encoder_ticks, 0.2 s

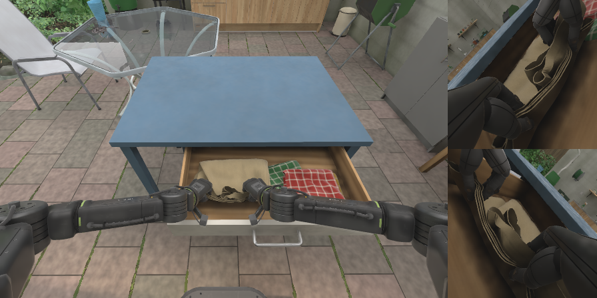R joints 46 45 -90 112 4 -48 69, 444 -84 708, 14 7 -99, 88 45 15, 3, tips 14 29 105, 19 46 106, 1 43 106, -11 38 102, -24 40 92. L joints 46 41 -90 112 4 -51 69, 442 58 708, 13 -7 -99, -88 45 -15, 0, tips 14 -32 104, 18 -44 106, 3 -42 107, -10 -38 102, -23 -50 91. Torso joints 672. Base. Head 0 50. Camera 130 0 1338, 64 0 -77, 0 -100 0
2569,2564,1020,3327,2090,1503,2833,3,14,29,105,19,46,106,1,43,106,-11,38,102,-24,40,92,2566,2518,1022,3317,2088,1470,2835,0,14,-32,104,18,-44,106,3,-42,107,-10,-38,102,-23,-50,91,672,0,0,2048,2048,2616

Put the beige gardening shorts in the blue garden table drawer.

2580,2554,1009,3313,2126,1499,2812,0,17,65,86,16,25,96,4,33,100,-10,35,100,-23,40,92,2582,2509,1002,3305,2120,1466,2825,0,17,-64,86,16,-22,95,5,-29,99,-10,-38,102,-23,-50,91,672,0,0,2048,2046,2616
